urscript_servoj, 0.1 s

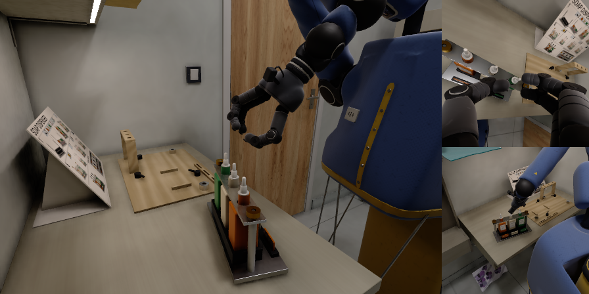R joints 147 -2 -107 133 -71 7 -80, 554 86 249, 62 -14 -77, 34 -84 43, 20, tips 0 -22 159, 15 20 160, -15 21 160. Torso joints 556. Base. Camera 701 615 401, -17 -93 -31, -98 18 0
servoj([2.5613, -0.0274, -1.8742, 2.3250, -1.2426, 0.1159, -1.4032])
rq_move(222)
set_thumb([0.000, -0.022, 0.159])
set_index([0.015, 0.020, 0.160])
set_middle([-0.015, 0.021, 0.160])
set_torso([0.556])
set_base([0.000, 0.000, 0.0000])

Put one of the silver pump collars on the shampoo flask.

rq_move(188)
set_thumb([0.000, -0.036, 0.171])
set_index([0.015, 0.037, 0.173])
set_middle([-0.015, 0.038, 0.173])
